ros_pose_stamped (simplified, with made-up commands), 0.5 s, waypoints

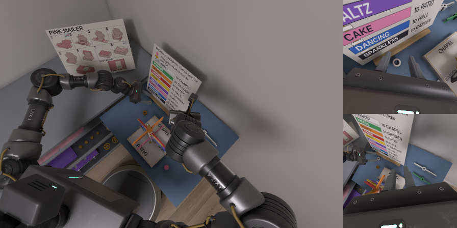R 530 -198 334, 55 18 -82, 31 -95 0, 22. L 646 55 60, 26 -66 -71, -92 -38 1, 48. Base. Camera 264 -249 961, 36 14 -92, 40 -91 2
right_pose: {position: {x: 0.5302, y: -0.1975, z: 0.3340}, orientation: {x: -0.941, y: -0.150, z: -0.298, w: 0.050}}
right_gripper: {position: 0.0217}
left_pose: {position: {x: 0.6457, y: 0.0555, z: 0.0599}, orientation: {x: 0.768, y: -0.513, z: 0.316, w: 0.216}}
left_gripper: {position: 0.0478}
base: {forward: 0.0000, left: 0.0000, turn_left: 0.000}

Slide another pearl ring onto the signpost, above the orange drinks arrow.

right_pose: {position: {x: 0.5302, y: -0.1974, z: 0.3342}, orientation: {x: -0.941, y: -0.150, z: -0.298, w: 0.050}}
left_pose: {position: {x: 0.6467, y: 0.0578, z: 0.0167}, orientation: {x: 0.768, y: -0.513, z: 0.317, w: 0.215}}
